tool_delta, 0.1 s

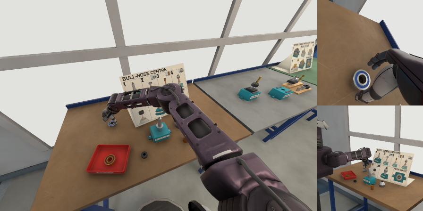R -281 487 403, 0 100 0, -88 0 48, 61, tips 12 3 105, 20 77 106, 5 76 105, -8 34 55, -18 33 50. Base. Camera 526, 0 67 74, 100 0 0

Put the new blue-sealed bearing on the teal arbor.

R500501504500500500501t500500500m500500500r500500500l500500500 B500500500
